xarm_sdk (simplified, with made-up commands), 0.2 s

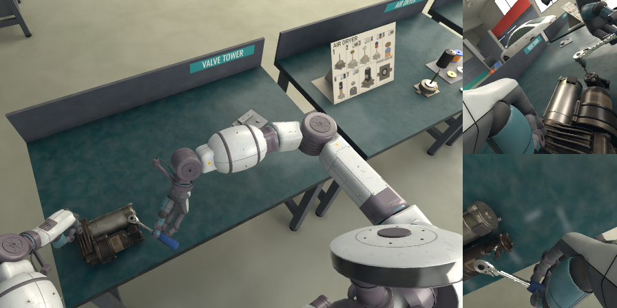R 635 317 135, -42 85 -33, 0 -36 -93, 12, tips 21 40 153, 34 71 154, 9 75 154. L 812 538 97, 12 -16 -98, -55 81 -20, 0, tips 30 -55 100, 25 -63 154, 8 -54 93. Base. Camera 209 401 1134, 45 -37 -81, -58 -81 5
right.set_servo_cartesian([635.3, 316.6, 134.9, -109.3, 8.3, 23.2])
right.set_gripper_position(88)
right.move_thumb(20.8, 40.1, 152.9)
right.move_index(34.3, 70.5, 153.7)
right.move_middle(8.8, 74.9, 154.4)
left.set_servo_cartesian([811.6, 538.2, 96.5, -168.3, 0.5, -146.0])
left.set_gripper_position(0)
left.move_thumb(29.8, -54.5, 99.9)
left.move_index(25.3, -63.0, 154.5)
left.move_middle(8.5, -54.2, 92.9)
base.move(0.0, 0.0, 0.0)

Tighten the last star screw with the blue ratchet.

right.set_servo_cartesian([624.0, 346.4, 133.5, -109.0, 7.8, 6.7])
right.set_gripper_position(1)
right.move_thumb(39.7, 87.5, 127.8)
right.move_index(30.3, 52.8, 145.9)
right.move_middle(6.9, 48.1, 138.6)
left.set_servo_cartesian([813.3, 539.7, 74.5, -169.7, 0.3, -146.2])
left.move_thumb(29.7, -54.3, 99.8)
left.move_index(24.3, -68.1, 155.5)
left.move_middle(8.2, -54.0, 92.5)
base.move(0.1, -0.2, 0.0)
